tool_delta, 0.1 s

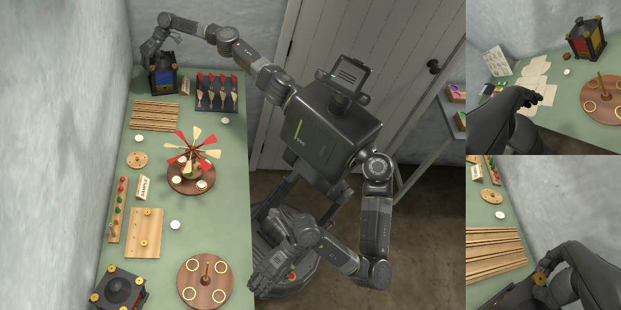R -232 1339 1411, 1 100 0, -76 1 -65, 17, tips 15 29 125, 24 61 126, 6 61 125, -10 43 56, -22 42 51. L 222 1234 433, 0 100 0, 74 0 67, 96, tips 15 12 123, 21 -106 124, 4 -106 125, -13 -107 122, -28 -104 102. Base. Camera 1521, 8 81 57, 99 -10 0

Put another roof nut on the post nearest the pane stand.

R499500502500500500485t501510498i499493498m500497499r499500500l500500500 L500500500500500500500 B500500500
